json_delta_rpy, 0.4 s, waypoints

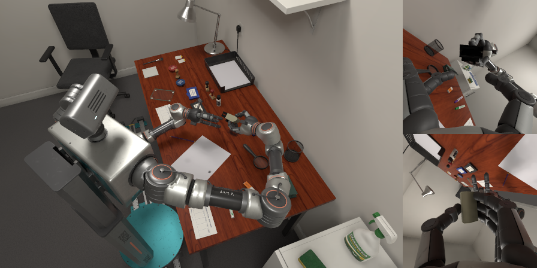R 590 -225 257, 25 85 -46, -82 -6 -56, 25, tips 0 -23 144, 23 16 146, 0 19 146, -23 19 146. L 557 -126 227, 21 -97 15, -57 0 82, 55, tips 0 38 134, 23 -102 130, 0 -36 136, -23 -100 132. Base. Camera -122 -633 1203, 46 41 -79, 62 -79 -5

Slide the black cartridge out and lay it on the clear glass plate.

{"right": {"position": {"x": 0.1, "y": -0.1, "z": 0.3}, "grip": 0.08, "thumb": {"thumb_x": 0.0, "thumb_y": 26.3, "thumb_z": -10.9}, "index": {"index_x": 0.0, "index_y": -13.9, "index_z": -5.4}, "middle": {"middle_x": 0.0, "middle_y": -18.4, "middle_z": -7.6}, "ring": {"ring_x": 0.0, "ring_y": -17.8, "ring_z": -6.9}}, "left": {"position": {"x": 7.6, "y": -20.8, "z": 4.2}, "rotation": {"roll": 0.1, "pitch": 0.1, "yaw": -0.1}, "grip": 0.36, "thumb": {"thumb_x": 0.0, "thumb_y": -6.0, "thumb_z": -1.0}, "index": {"index_x": 0.0, "index_y": 1.0, "index_z": 1.0}, "middle": {"middle_x": 0.0, "middle_y": 9.0, "middle_z": -2.0}, "ring": {"ring_x": 0.0, "ring_y": -1.0, "ring_z": -1.0}}, "base": {"forward": -0.1, "left": -0.1, "turn_left": 0.0}}
